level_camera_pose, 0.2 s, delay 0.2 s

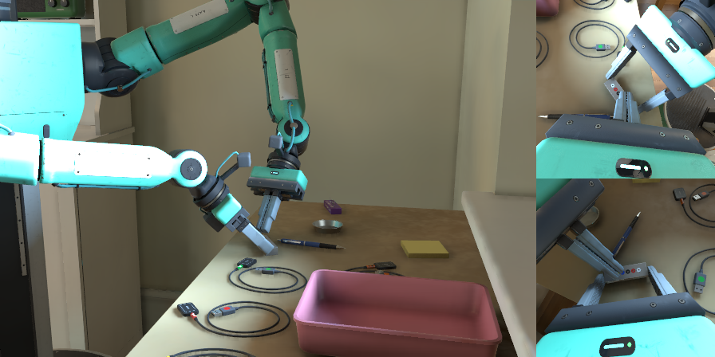R -16 371 1110, 66 72 20, 28 0 -96, 80. L -9 349 1128, -29 77 -57, -89 1 46, 1. Camera 392, 0 22 98, 100 0 0
R496593527566572520528500404080 L498587532471577443411501546001

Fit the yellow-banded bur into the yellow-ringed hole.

R496593527566572520528501404070 L498588532471577443411501546000
